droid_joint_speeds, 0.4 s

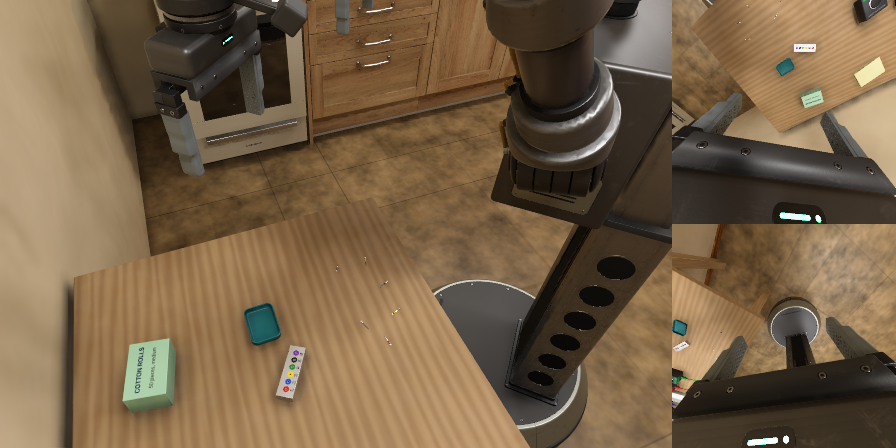R joints 148 -4 -121 90 -53 58 -173, 457 1 331, 0 0 -100, 0 -100 0, 110. L joints -11 148 16 91 -84 56 109, 414 475 391, 0 0 -100, 0 100 0, 110. Torso joints 632. Camera 128 812 691, 29 -63 -73, -91 -41 -1

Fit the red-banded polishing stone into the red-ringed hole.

[-0.04, 0.01, 0.02, 0.03, -0.01, -0.06, 0.02, 0.00, 0.00, -0.05, 0.02, 0.06, 0.04, -0.05, 0.07, 0.00, 0.082]
